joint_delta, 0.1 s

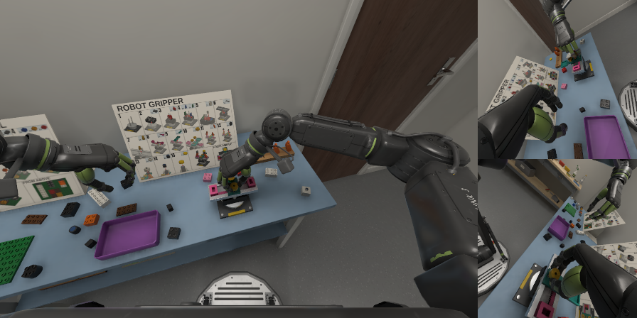R joints 80 31 -85 105 103 -60 -37, 378 13 964, 0 2 -100, -26 97 2, 14, tips 15 33 124, 25 63 125, 6 62 125, -10 43 56, -22 42 51. L joints 102 96 -93 129 106 -63 -19, 338 306 1037, 1 0 -100, -64 77 0, 31, tips 15 -24 124, 24 -70 126, 6 -70 125, -10 -40 66, -21 -39 59. Torso joints 435. Base. Head 0 49. Camera 100 2 1402, 66 0 -75, 0 -100 0

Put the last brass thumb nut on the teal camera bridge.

R495500497501494504500486t503529487i497482493m500487494r500500500l500500500 L500500500500500500500501t501500500i500500500r500500500l500500500 B500500500 E500500
